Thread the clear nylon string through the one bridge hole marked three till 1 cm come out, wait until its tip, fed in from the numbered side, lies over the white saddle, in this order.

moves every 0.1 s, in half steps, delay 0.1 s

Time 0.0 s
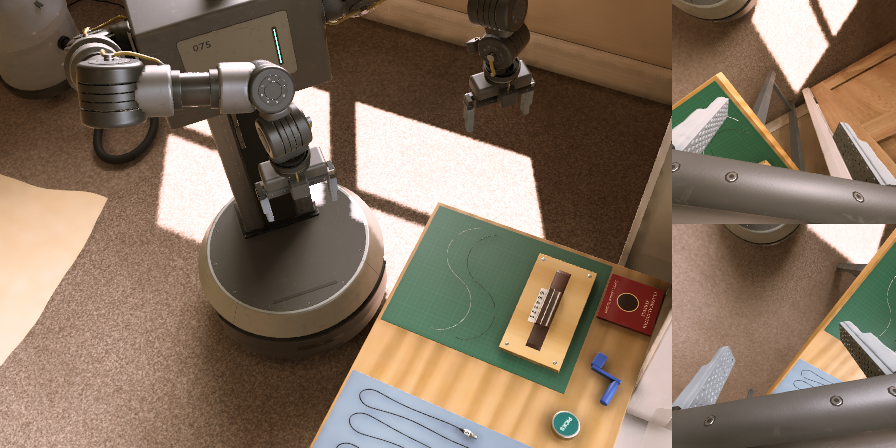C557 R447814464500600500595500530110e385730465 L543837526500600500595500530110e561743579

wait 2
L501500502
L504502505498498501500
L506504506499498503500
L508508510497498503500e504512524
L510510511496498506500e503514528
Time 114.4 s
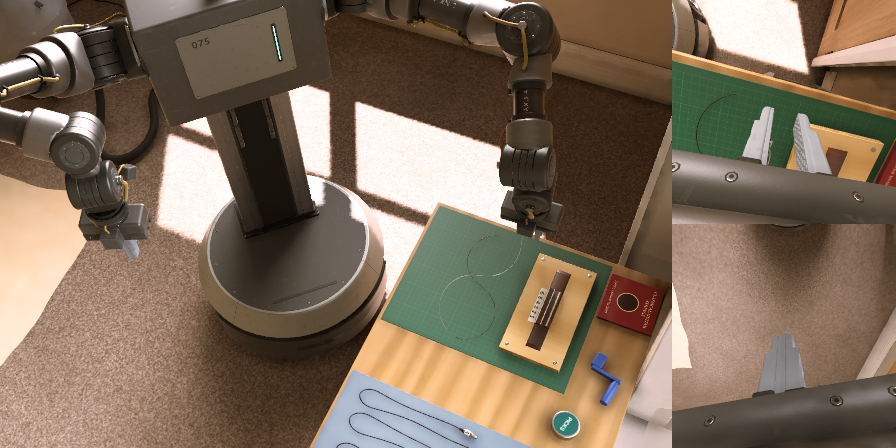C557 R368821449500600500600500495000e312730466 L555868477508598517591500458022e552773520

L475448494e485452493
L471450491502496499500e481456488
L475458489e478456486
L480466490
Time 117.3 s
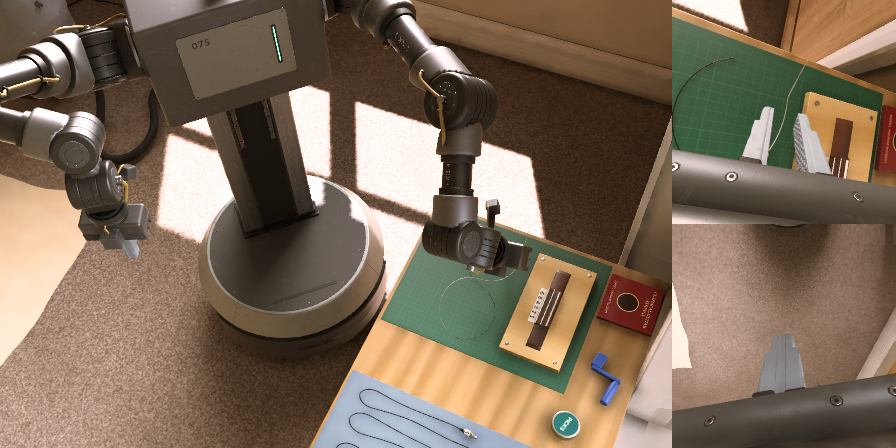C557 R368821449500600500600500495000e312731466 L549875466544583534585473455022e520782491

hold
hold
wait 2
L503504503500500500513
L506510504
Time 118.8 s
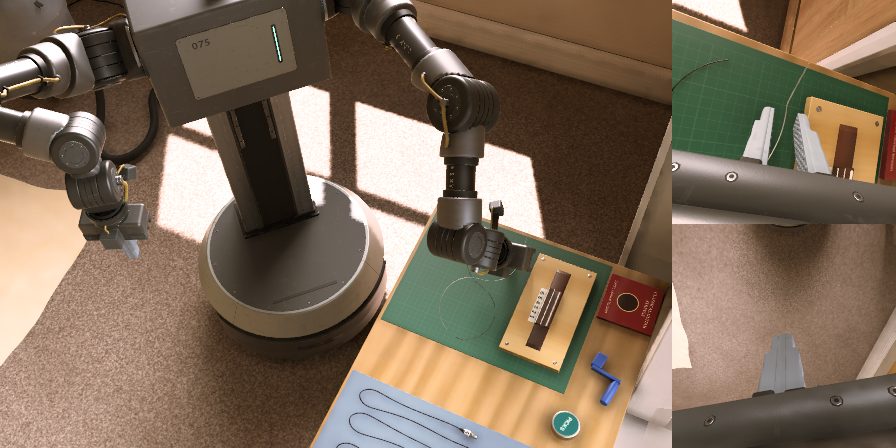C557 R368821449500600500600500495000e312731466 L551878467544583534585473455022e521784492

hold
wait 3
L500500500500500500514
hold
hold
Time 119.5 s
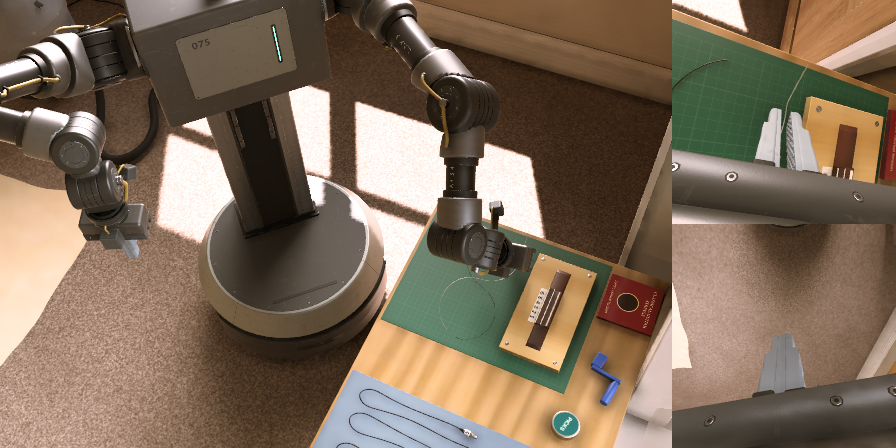C557 R368821449500600500600500495000e312731466 L551878467544583534585473455008e521784492

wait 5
L501498502500500500487
hold
hold
L500500500
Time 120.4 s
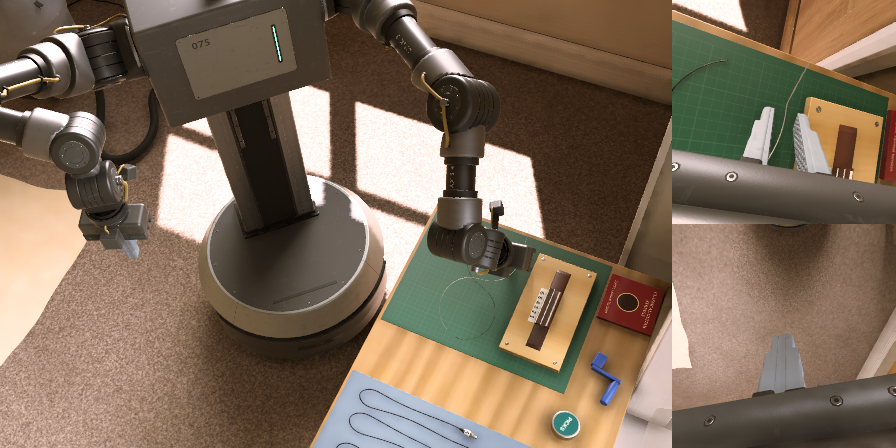C557 R368821449500600500600500495000e312731466 L551878467544583534585473455021e521784492

hold
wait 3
L498500501500500500515
hold
hold
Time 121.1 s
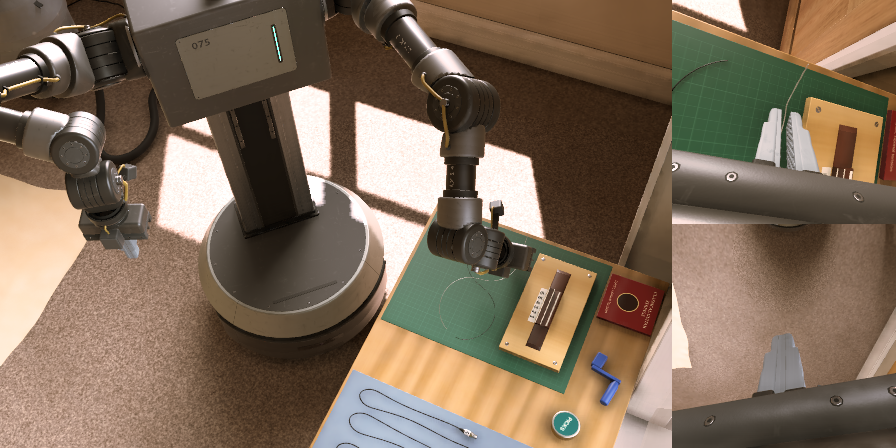C557 R368821449500600500600500495000e312731466 L551878467544583534585473455008e521784492

hold
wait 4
L500500500500500500486
hold
hold
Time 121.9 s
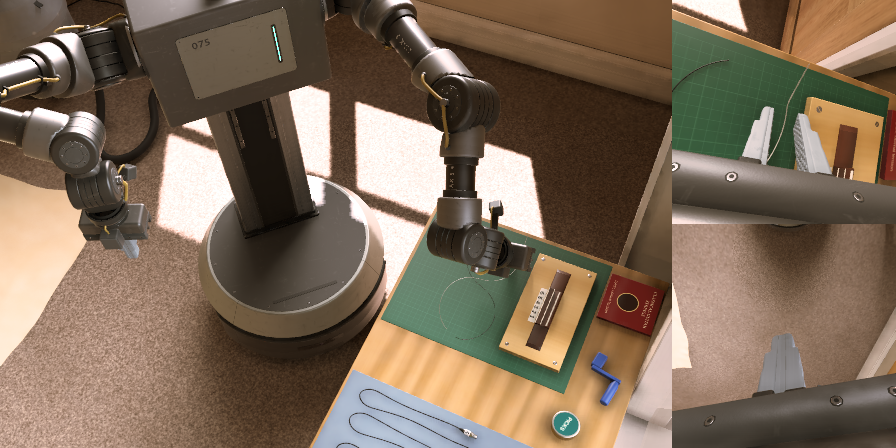C557 R368821449500600500600500495000e312731466 L551878467544583534585473455022e521784492

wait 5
L500500500500500500515
hold
hold
hold
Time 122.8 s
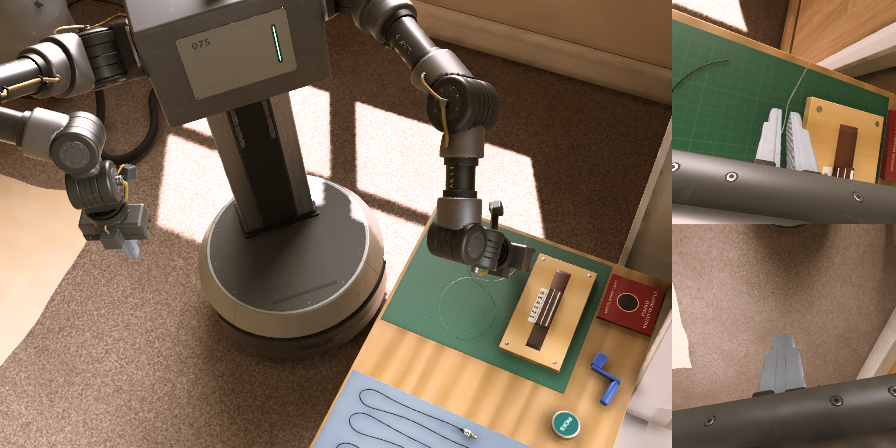C557 R368821449500600500600500495000e312731466 L551878467544583534585473455010e521784492

hold
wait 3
L500498500500502500487
hold
hold
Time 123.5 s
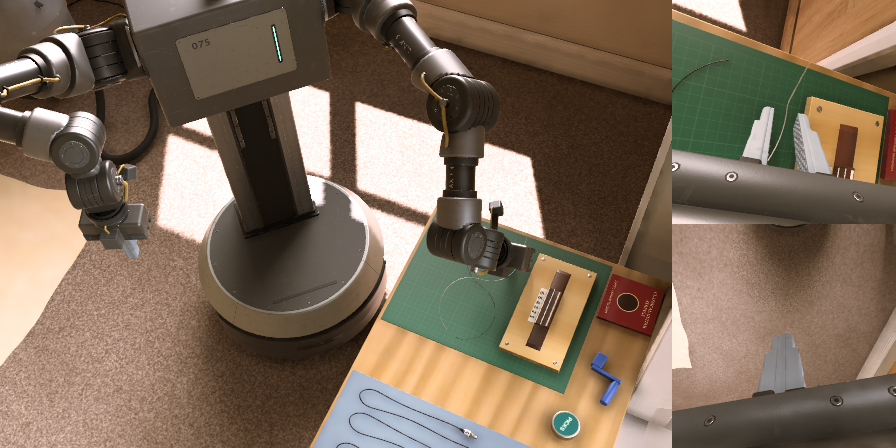C557 R368821449500600500600500495000e312731466 L551878467544583534585473454017e521784492

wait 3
L501500502500498500505
hold
hold
L500500500
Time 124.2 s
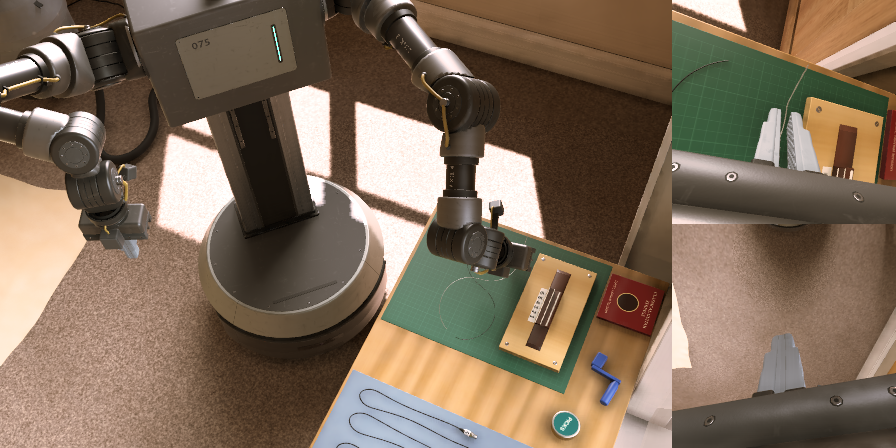C557 R368821449500600500600500495000e312731466 L551878467544583534585473455011e521784492

hold
hold
L500500500500502500495
hold
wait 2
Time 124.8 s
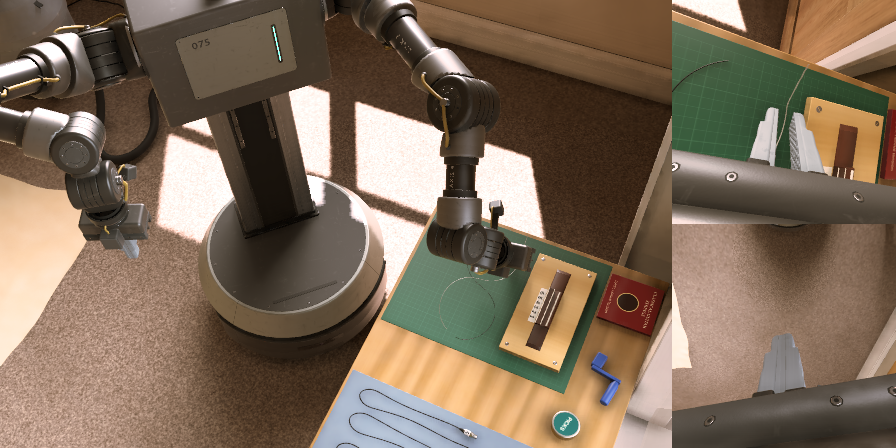C557 R368821449500600500600500495000e312731466 L551878467544583534585473454011e521784492

hold
hold
L500500500500498500507
hold
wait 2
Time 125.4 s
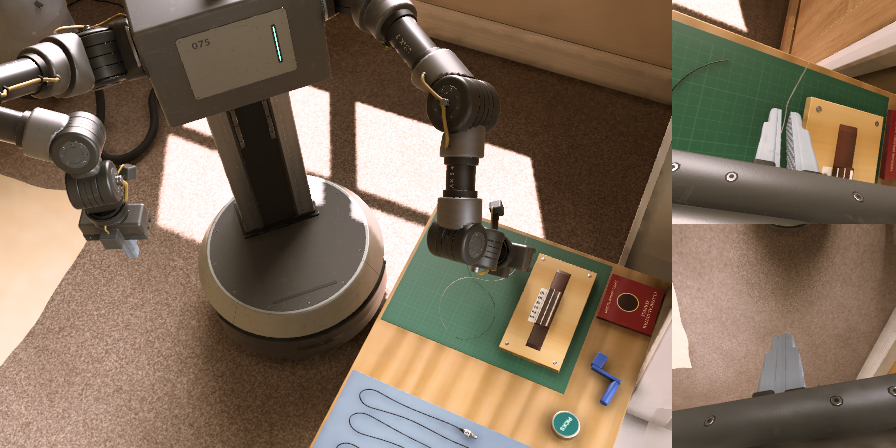C557 R368821449500600500600500495000e312731466 L551878467544583534585473455012e521784492

hold
hold
L500500500500502500495
hold
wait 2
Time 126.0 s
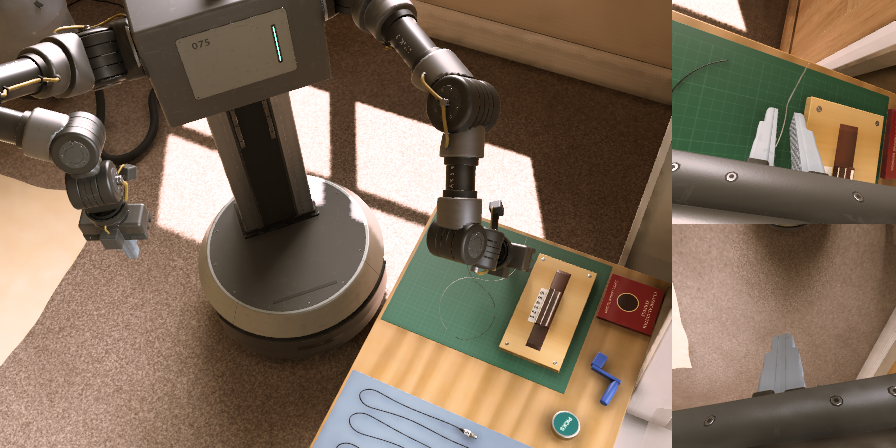C557 R368821449500600500600500495000e312731466 L551878467544583534585473454015e521784492

hold
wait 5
L500500500500500500505
hold
hold
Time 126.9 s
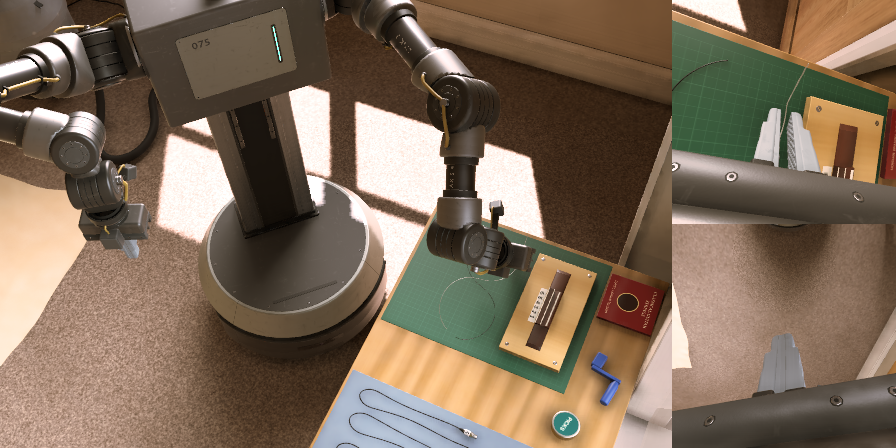C557 R368821449500600500600500495000e312731466 L551878467544583534585473454009e521784492

hold
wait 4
L501498502500500500495
hold
hold
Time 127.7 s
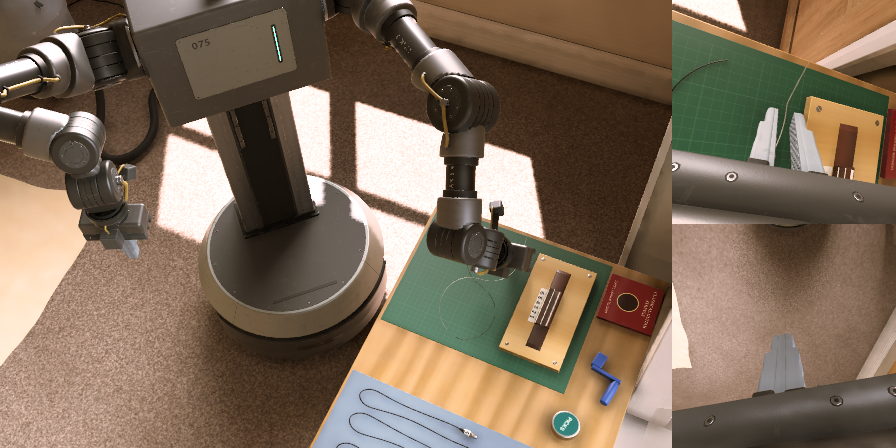C557 R368821449500600500600500495000e312731466 L551878467544583534585473454014e521784492

L500500500
hold
hold
L500500500500500500497
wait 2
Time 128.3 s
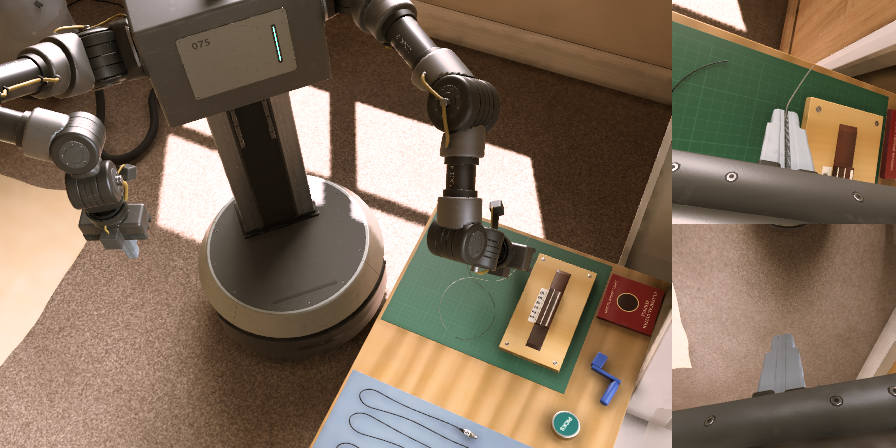C557 R368821449500600500600500495000e312731466 L551878467544583534585473454001e522784492

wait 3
L497496497
L493490492499502503500
L489486487498508505500
Re500500500 L488484485497514510500e508470504
L488486483496520512500
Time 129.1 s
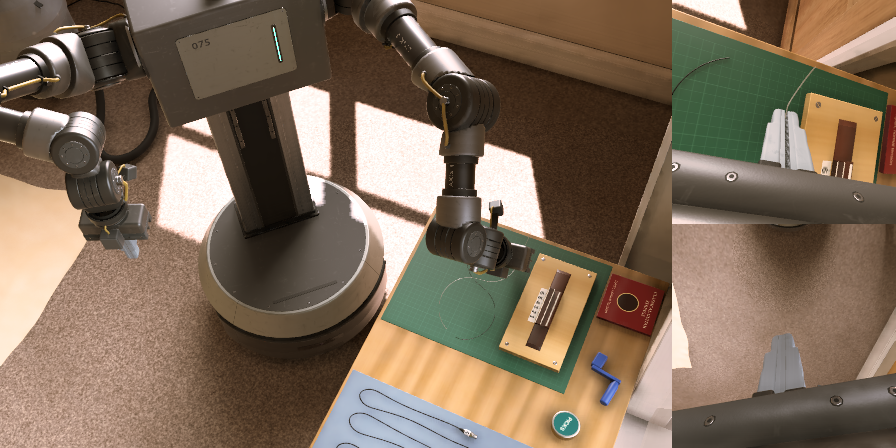C557 R368821449500600500600500495000e312731466 L550877466544584532584474453001e522783492

L488486483496522514500
L490492489498516511500
hold
hold
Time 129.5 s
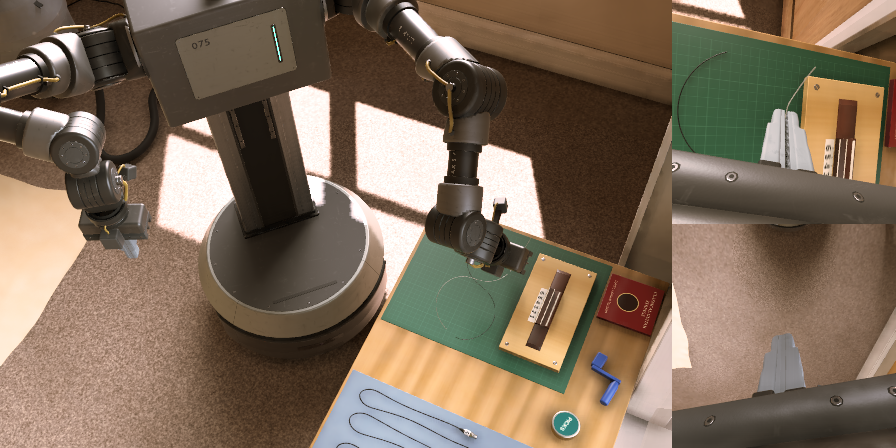C557 R368821449500600500600500495000e312731466 L548874463541588525579480443001e524777493

hold
L496494493497512510500
L491492486495524516500
L490490484494532521500
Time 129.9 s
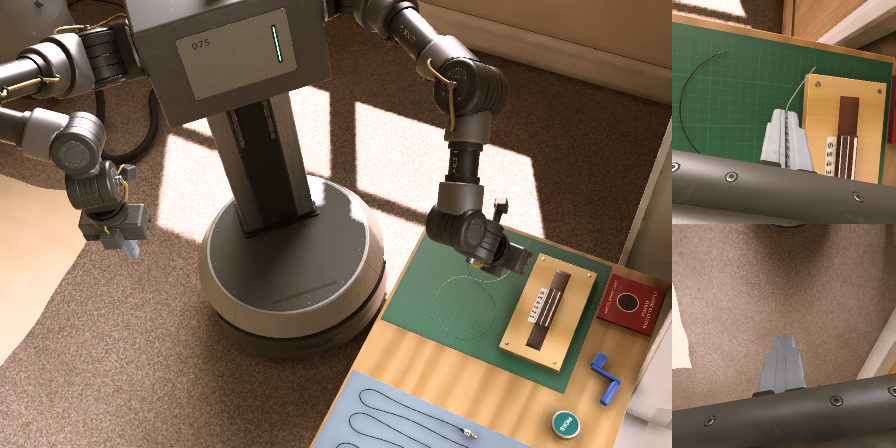C557 R368822449500600500600500495000e312731466 L547874462539589524578481441001e525776494

L487492486495532523500
L488492483493532523500e543488532
L488494483493534523500e543494534
L490496484495534523500e541502533
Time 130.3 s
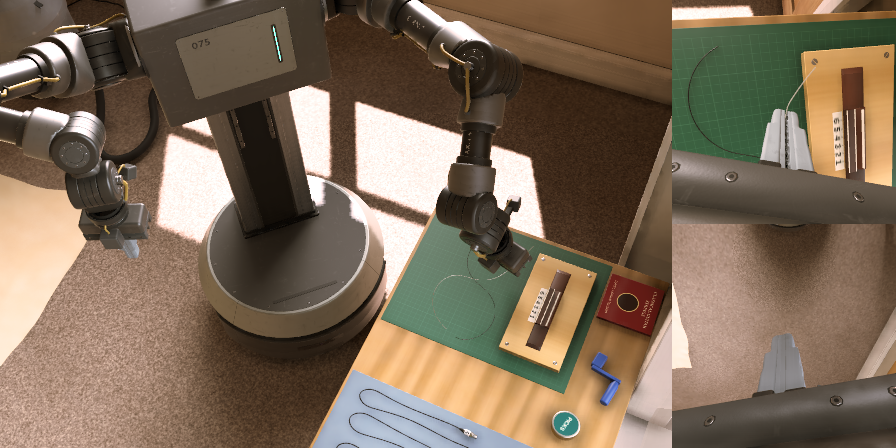C557 R368821449500600500600500495000e312731466 L545872459530595513566489426001e532772499

L490496484495534523500e539504533
L488496485495532523500e533504529
L489498487493532523500e534506531
L491498486493532523500e531514528
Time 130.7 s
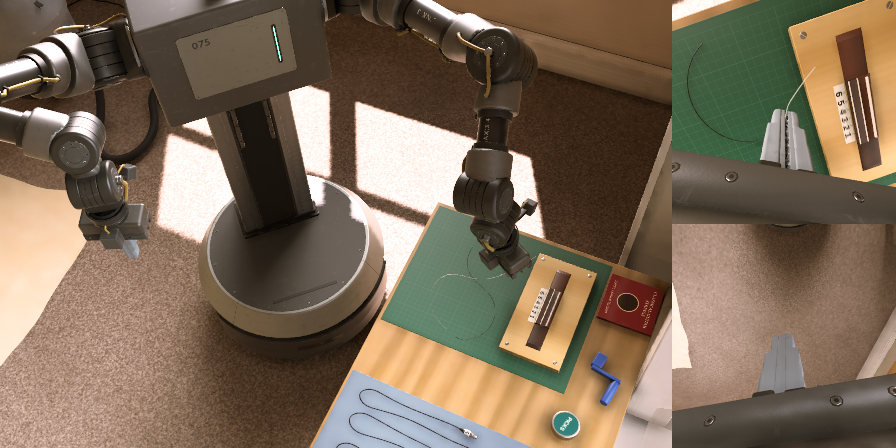C557 R368821449500600500600500495000e312731466 L543872456517598504549495413001e539772505

L493498486493534523500
L491498486495534523500
L491500486495534523500
L493500486495532523500
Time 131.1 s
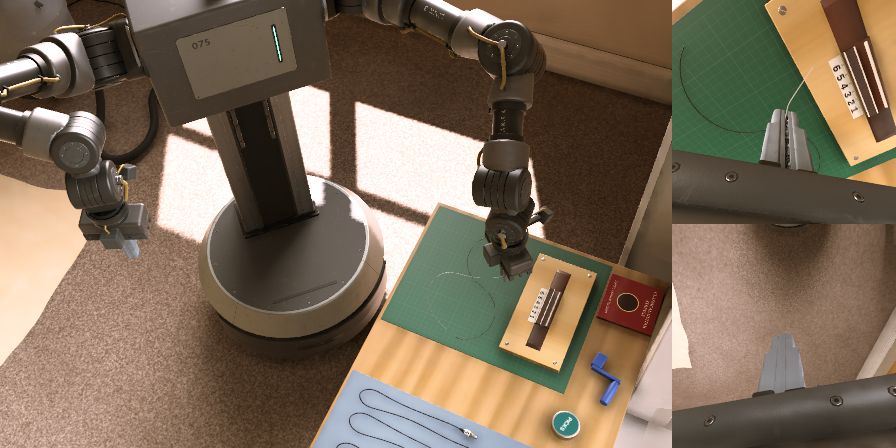C557 R368821449500600500600500495000e312731466 L542871453502600498529498404001e544774510

L495502485493532523500
L495502485493532523500
L495504487494530521500
L495504487496528518500
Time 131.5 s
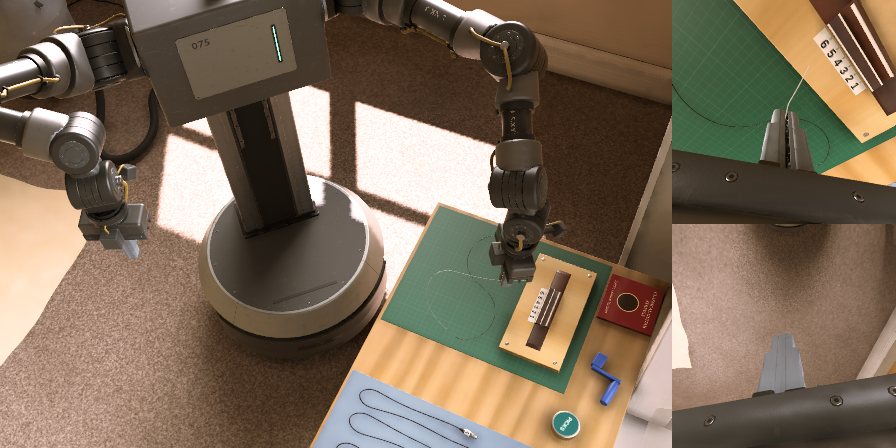C557 R368821449500600500600500495000e312731466 L540872451487599496509497400001e545776510

L495504487495524516500
L497504486497522516500
L500506487496520514500
L504510488498514511500
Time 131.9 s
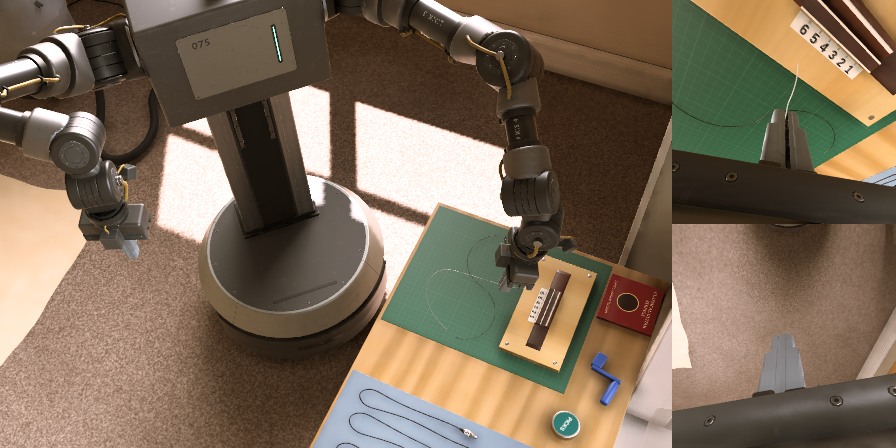C557 R368821449500600500600500495000e312731466 L540872448475597496492494400001e543779508

L505514490498510507500
L507512489
L506510494
L505504496
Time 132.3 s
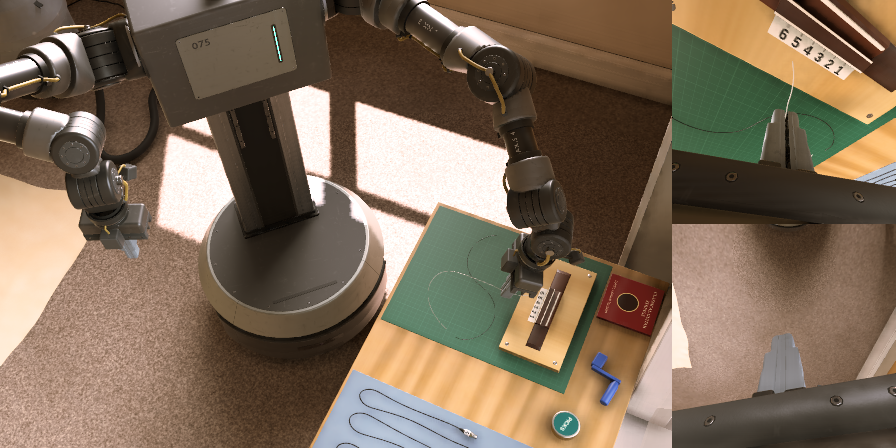C557 R368821449500600500600500495000e312731466 L540875446469595497485492402001e539782504

hold
hold
hold
L500500500498502494500
L501498502496504489500
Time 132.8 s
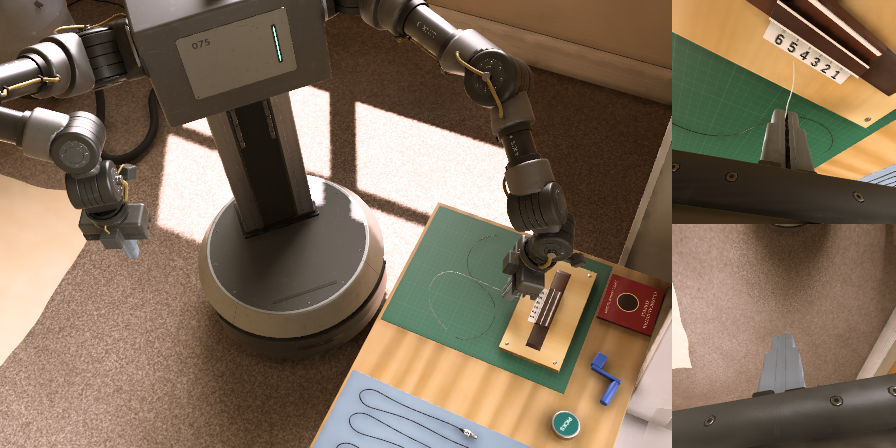C557 R368821449500600500600500495000e312731466 L541875445469595497485492401001e538783503

L503498503495506480500e517486511
L503496503495506472500
L503498503493508467500
L503496503491508463500
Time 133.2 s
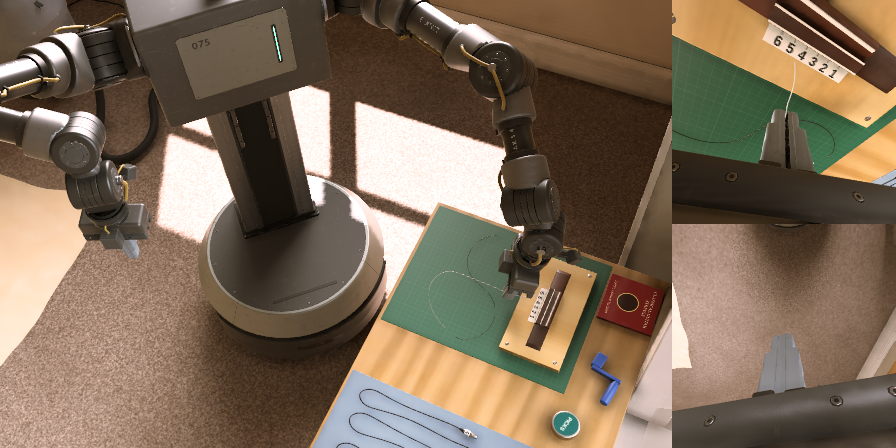C557 R368821449500600500600500495000e312731466 L541875446480598496481492402001e540781505

L505496502491508463500e513490513
L503496503491508463500
L505496502492510465500
L503496503492510465500
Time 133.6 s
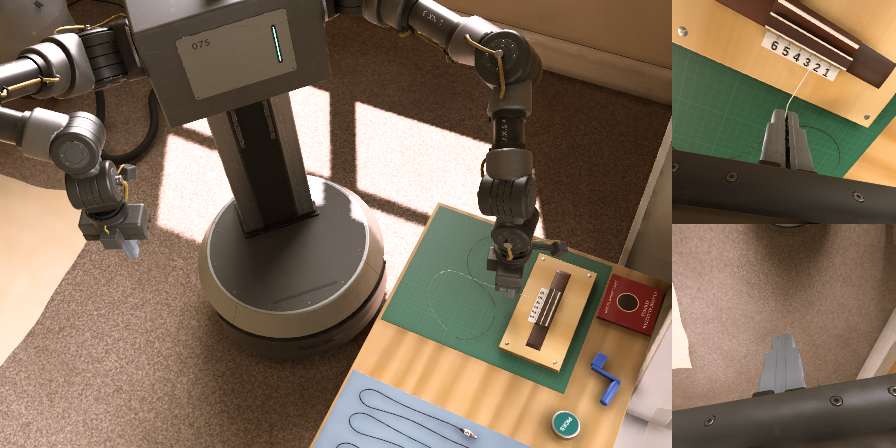C557 R368822449500600500600500495000e312731466 L542874446504599491473492404001e543778508

L503496501493508468500e497502497
L501498504495506472500
L503500503495504480500
L503500501497502486500
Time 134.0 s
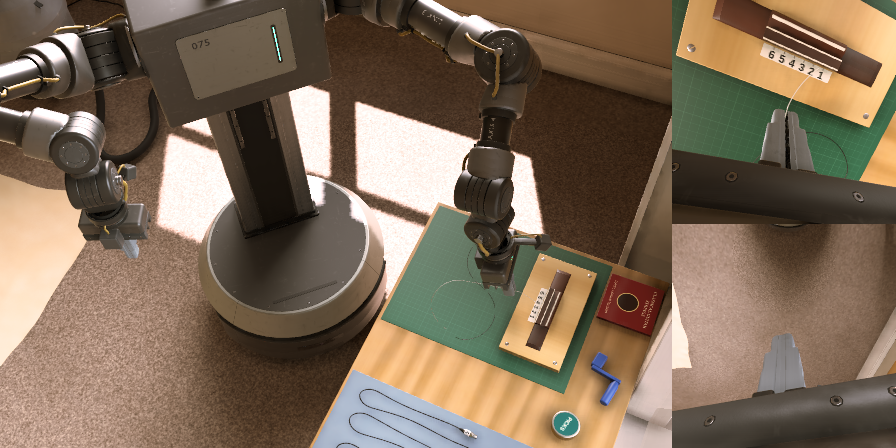C557 R368821449500600500600500495000e312731466 L543874447524596485467494406001e542777507

hold
hold
hold
hold
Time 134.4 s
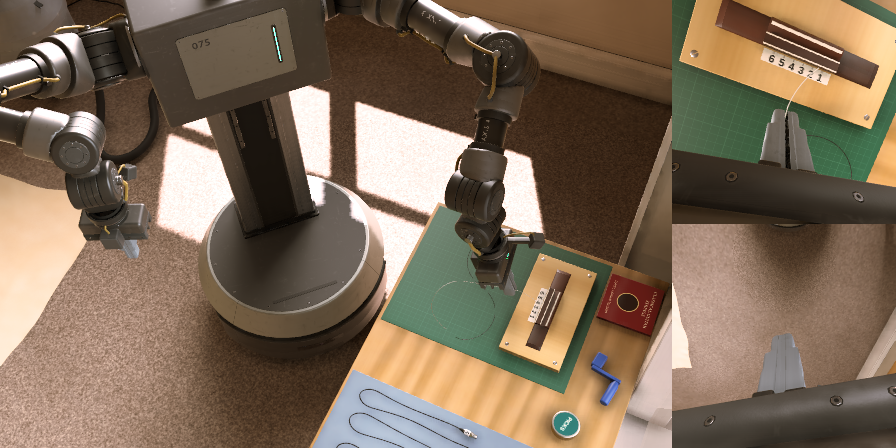C557 R368821449500600500600500495000e312731466 L543874447530594484465495406001e541777507

L500500500499500503500
L500500500498498507500
L498502501498494511500
L497502499497492516500
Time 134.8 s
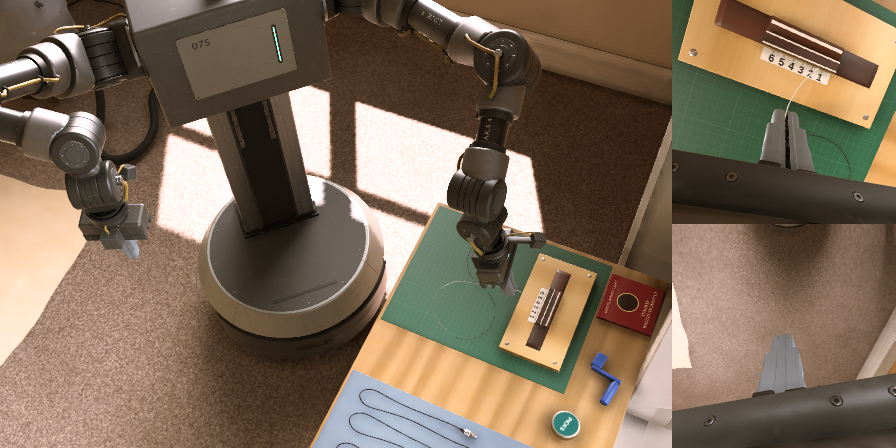C557 R368821449500600500600500495000e312731466 L543874447527595483466493406001e542777507

L497504499496490520500
L497502499496490525500
L497504499496490525500
L499502498494490525500
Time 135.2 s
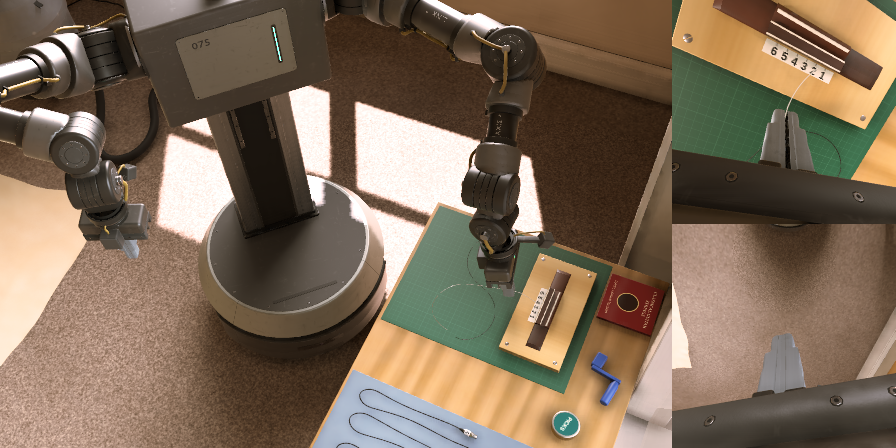C557 R368821449500600500600500495000e312731466 L542874446516597483474487404001e545778510

L497504497494490525500
L499502498494488525500
L497504499496490525500
L497502499497490522500
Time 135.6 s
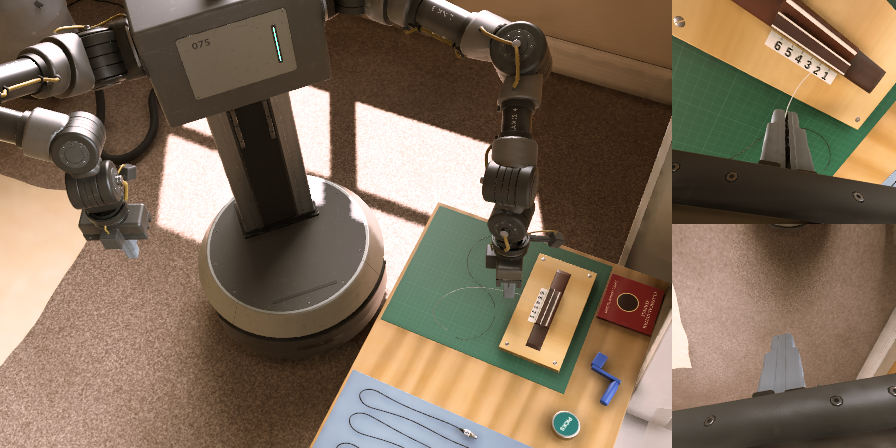C557 R368821449500600500600500495000e312731466 L542875446501598480484480403001e549781515

L497502499496492520500
L497500499497492516500
L497502499498496511500
L499500498498496507500
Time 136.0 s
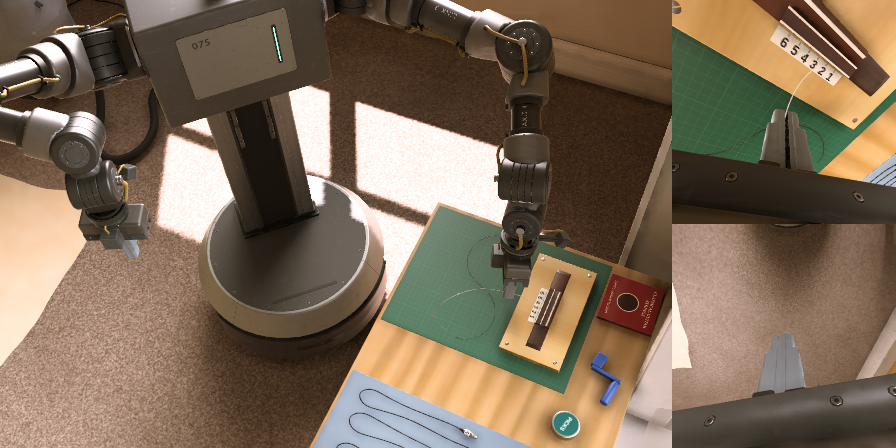C557 R368821449500600500600500495000e312731466 L542875446490597477491476403001e552783518

L500502500499498504500
L500500500
hold
hold
L499500498499498498500
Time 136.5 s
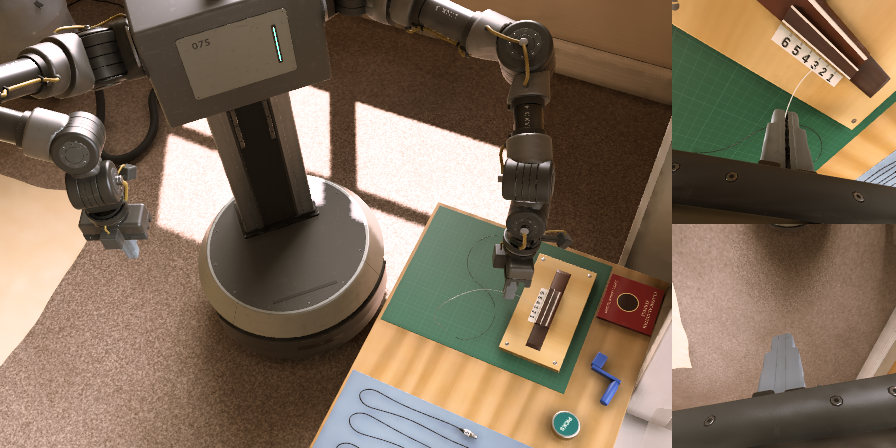C557 R368821449500600500600500495000e312731466 L542876446488596477493476403001e552784519

L497500499501494496500
L497500497501490491500
L496500495501486489500
L497500492501486489500
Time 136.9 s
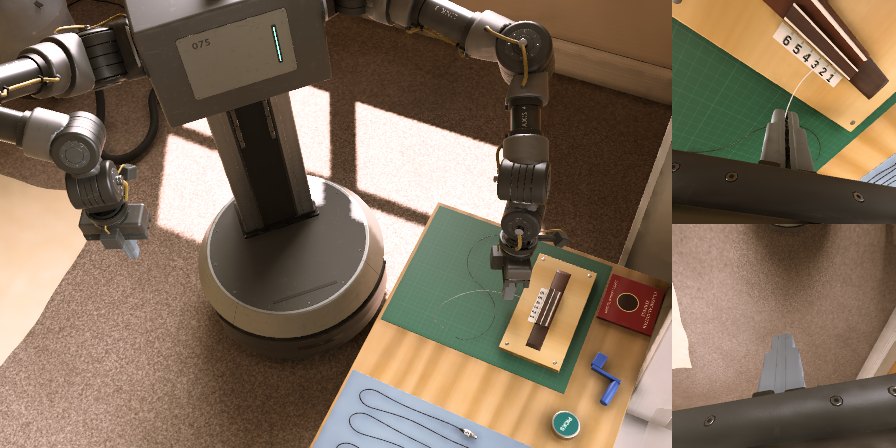C557 R368821449500600500600500495000e312731466 L541876445492597477497476403001e552784518

L499502492501484489500
L499504492501486489500
L500504494501486489500
L501504496501490491500
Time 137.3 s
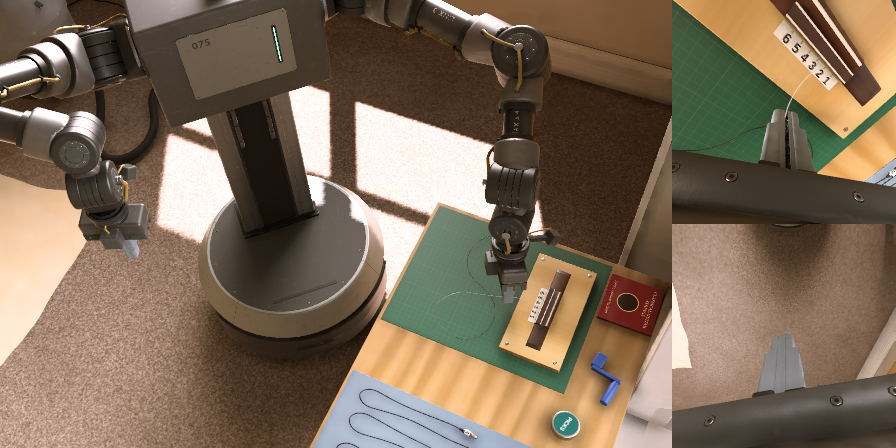C557 R368821449500600500600500495000e312731466 L541876444501597477504477403001e550784516

L501502497500492494500
hold
hold
hold
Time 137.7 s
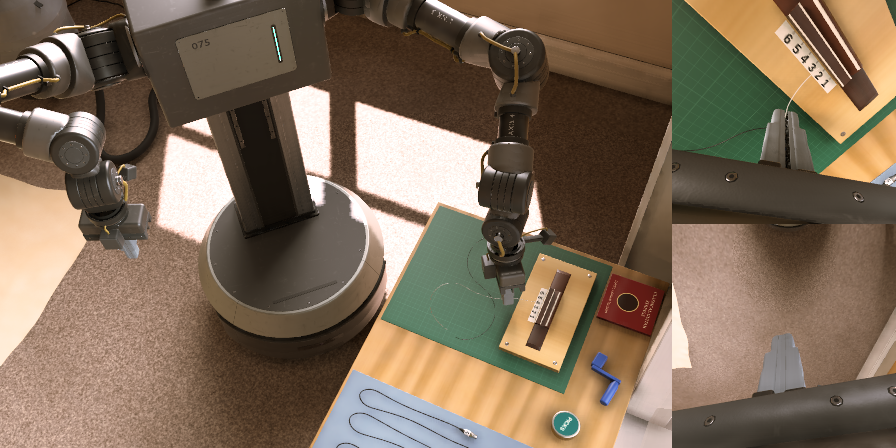C557 R368821449500600500600500495000e312731466 L541876443506597477508476403001e548784514

hold
hold
L501500502504502501500
L501500502506504500500
L501500504511508501500
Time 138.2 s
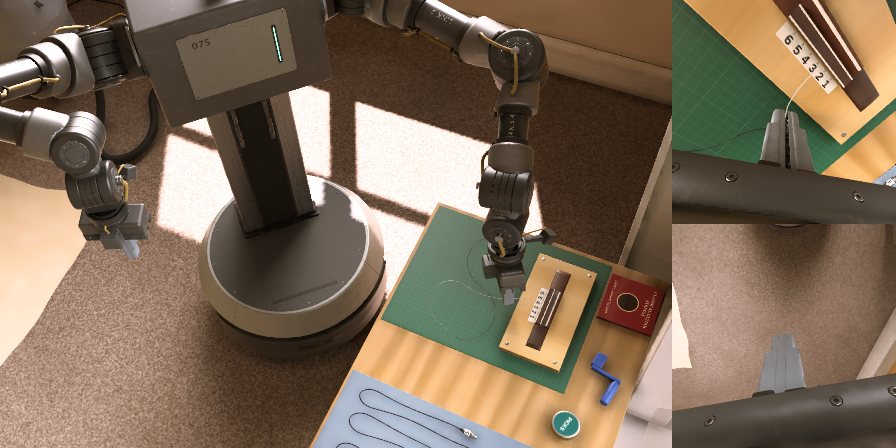C557 R368821449500600500600500495000e312731466 L541877443506597478507478403001e548784514

L502500506515512499500
L504500505517512500500
L504500505517512500500
L503500503515510499500
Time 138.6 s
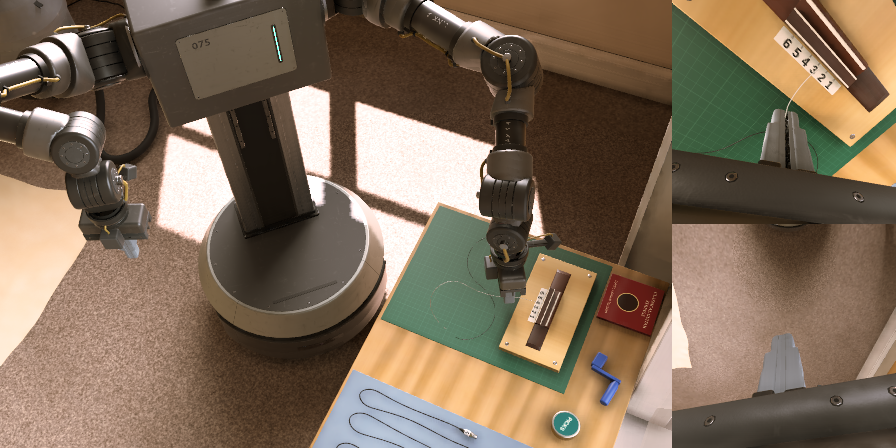C557 R368821449500600500600500495000e312731466 L542877444504599487501487401001e545783510

L503500503515510499500
L503500503510508499500
L503500501506506500500
hold
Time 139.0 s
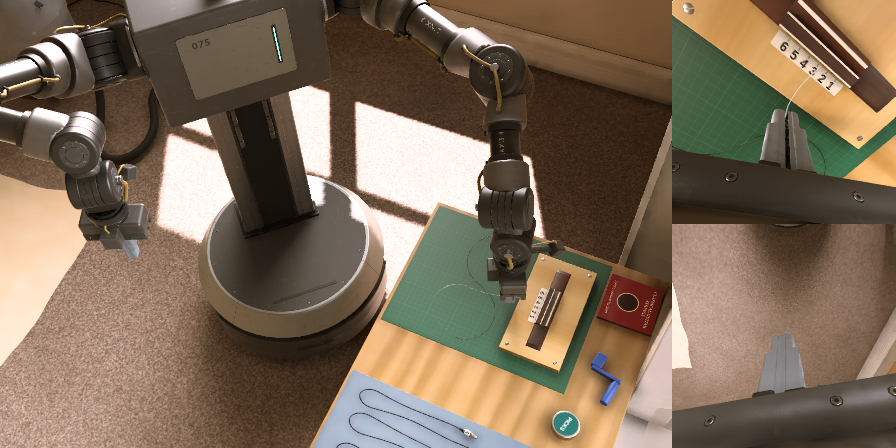C557 R368821449500600500600500495000e312731466 L542877445504600495494495400001e539783505

hold
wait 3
L500502500
L500504500
L500506500
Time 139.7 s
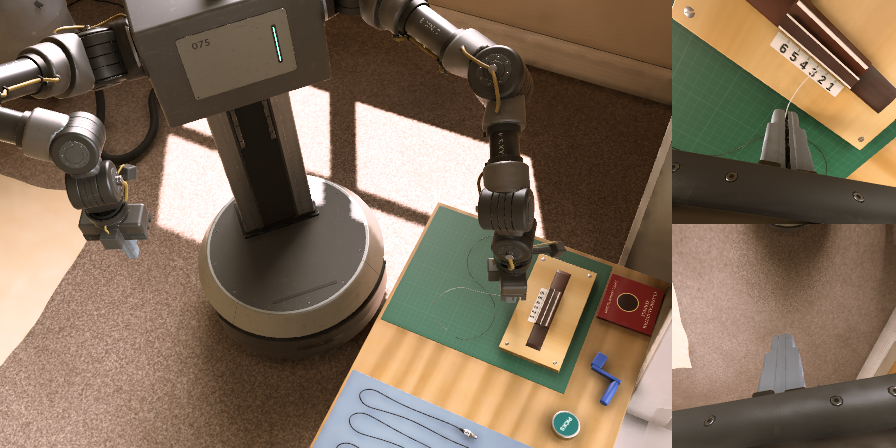C557 R368821449500600500600500495000e312731466 L543877445504600496494496400001e539783504

L499506498
L499506498
hold
L500502500
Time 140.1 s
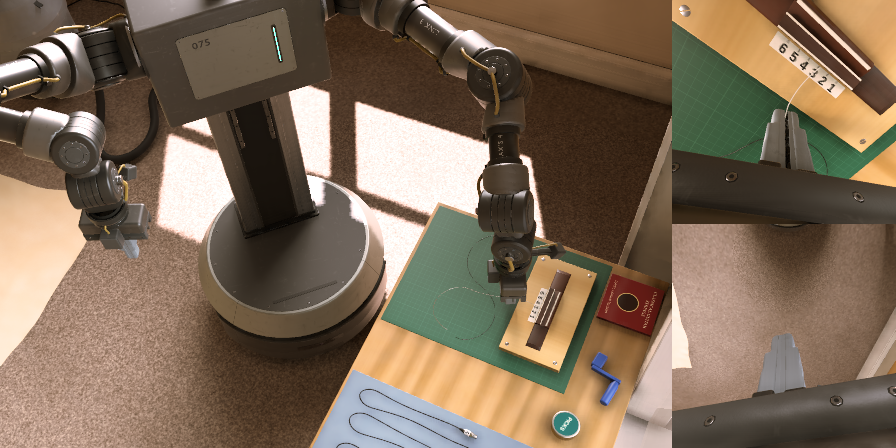C557 R368821449500600500600500495000e312731466 L543878444504600496494496400001e538784504

hold
hold
L500500500501500502500
L502498499503500503500
L502498499504500505500
